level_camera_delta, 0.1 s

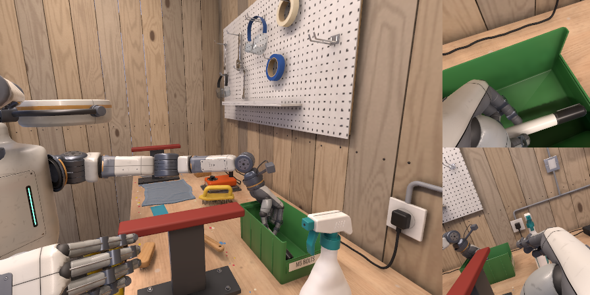R -185 214 295, 28 41 87, 93 -35 -14, 96, tips 15 -12 123, 21 106 124, 4 106 125, -13 107 122, -28 104 102. L 141 386 622, -14 87 -48, -87 -34 -36, 4, tips 16 -34 124, 15 -61 125, 7 -45 63, -10 -43 56, -22 -42 51. Camera 1342, 0 20 98, 100 2 0

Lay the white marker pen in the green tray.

R500502500 L500502500500500500496t501493498i501507497m500500500r500500500l501501500
